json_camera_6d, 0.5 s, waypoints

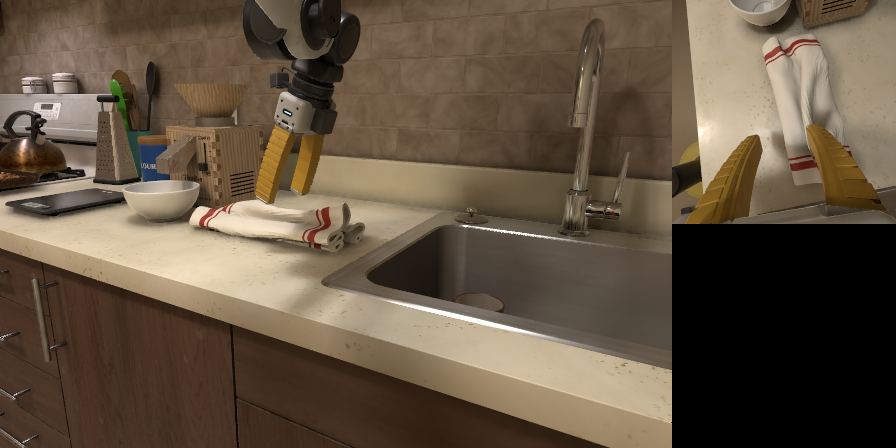R -88 -49 789, -29 85 43, 56 -21 80, 67. Camera 1152, 0 -97 -25
{"arm": {"position": [-0.088, -0.049, 0.789], "rotation": [-0.774, -0.477, 0.416, 0.560, -0.210, 0.801], "gripper": 0.067}}

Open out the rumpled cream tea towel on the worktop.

{"arm": {"position": [-0.143, -0.013, 0.834], "rotation": [-0.839, -0.273, 0.470, 0.529, -0.211, 0.822], "gripper": 0.067}}
